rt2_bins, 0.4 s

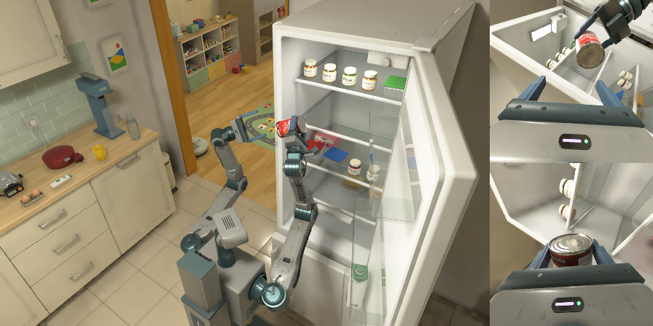R 502 -86 1479, 83 38 42, 53 -27 -80, 74. L 474 100 1436, 49 -80 34, -13 -46 -88, 100. Camera -630 -732 2264, 61 52 -60, 60 -79 -7

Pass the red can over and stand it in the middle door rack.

0 112 52 121 88 112 31 105 131 138 129 127 127 133 23
